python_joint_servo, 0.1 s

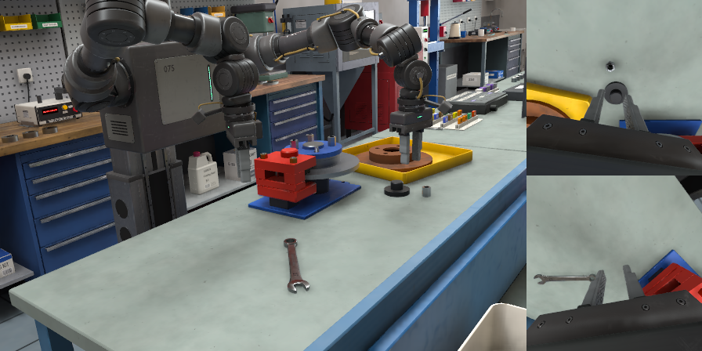R joints 117 23 -111 118 -70 18 130, 460 -160 142, 0 0 -100, -79 61 0, 32. L joints 106 17 -120 61 -75 26 -60, 652 253 100, -1 -1 -100, -23 -97 1, 34. Torso joints 711. Base. Camera 1210 -950 459, -63 72 -29, 76 64 -7
right.servo_j([2.048, 0.402, -1.938, 2.053, -1.217, 0.313, 2.277])
right.gripper.move(0.032)
left.servo_j([1.843, 0.293, -2.101, 1.061, -1.304, 0.454, -1.041])
left.gripper.move(0.034)
torso.move(0.711)
base.move(0.000, 0.000, 0.000)

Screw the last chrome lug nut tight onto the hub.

right.servo_j([2.049, 0.403, -1.937, 2.056, -1.217, 0.314, 2.279])
left.servo_j([1.765, 0.214, -2.123, 0.817, -1.315, 0.481, -0.901])
